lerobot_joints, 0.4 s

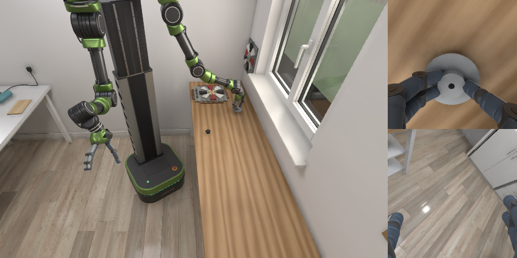R joints 28 5 117 28 -109 36, 548 -395 356, 66 -25 -71, 26 -80 53, 126, tips 0 -75 146, 12 74 147, -12 74 147. L joints 67 18 49 -32 -34 -131, 255 708 41, 0 0 -100, -7 100 0, 27, tips 0 22 145, 12 -21 146, -12 -22 146. Torso joints 796. Base. Camera 1241 -393 1092, -61 41 -67, 55 84 1
{"right_j1.pos": 27.7, "right_j2.pos": 4.5, "right_j3.pos": 116.5, "right_j4.pos": 28.3, "right_j5.pos": -109.1, "right_j6.pos": 36.2, "right_grip.pos": 100, "right_thumb_x.pos": 0.0, "right_thumb_y.pos": -74.9, "right_thumb_z.pos": 145.6, "right_index_x.pos": 11.5, "right_index_y.pos": 73.7, "right_index_z.pos": 146.7, "right_middle_x.pos": -11.5, "right_middle_y.pos": 73.7, "right_middle_z.pos": 146.7, "left_j1.pos": 66.7, "left_j2.pos": 17.9, "left_j3.pos": 49.3, "left_j4.pos": -31.9, "left_j5.pos": -34.5, "left_j6.pos": -131.3, "left_grip.pos": 21, "left_thumb_x.pos": 0.0, "left_thumb_y.pos": 22.2, "left_thumb_z.pos": 144.9, "left_index_x.pos": 11.5, "left_index_y.pos": -20.9, "left_index_z.pos": 146.4, "left_middle_x.pos": -11.5, "left_middle_y.pos": -22.4, "left_middle_z.pos": 146.4, "t1.pos": 795.9, "forward.pos": 0.0, "left.pos": 0.0, "turn_left.pos": 0.0}

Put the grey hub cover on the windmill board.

{"right_j1.pos": 27.8, "right_j2.pos": 4.5, "right_j3.pos": 116.5, "right_j4.pos": 28.3, "right_j5.pos": -109.1, "right_j6.pos": 36.1, "right_grip.pos": 100, "right_thumb_x.pos": 0.0, "right_thumb_y.pos": -74.8, "right_thumb_z.pos": 145.6, "right_index_x.pos": 11.5, "right_index_y.pos": 73.6, "right_index_z.pos": 146.8, "right_middle_x.pos": -11.5, "right_middle_y.pos": 73.6, "right_middle_z.pos": 146.8, "left_j1.pos": 61.3, "left_j2.pos": 11.9, "left_j3.pos": 63.4, "left_j4.pos": -38.1, "left_j5.pos": -54.5, "left_j6.pos": -111.9, "left_grip.pos": 9, "left_thumb_x.pos": 0.0, "left_thumb_y.pos": 14.9, "left_thumb_z.pos": 142.7, "left_index_x.pos": 11.5, "left_index_y.pos": -14.4, "left_index_z.pos": 144.5, "left_middle_x.pos": -11.5, "left_middle_y.pos": -16.2, "left_middle_z.pos": 144.5, "t1.pos": 795.9, "forward.pos": 0.0, "left.pos": 0.0, "turn_left.pos": 0.0}
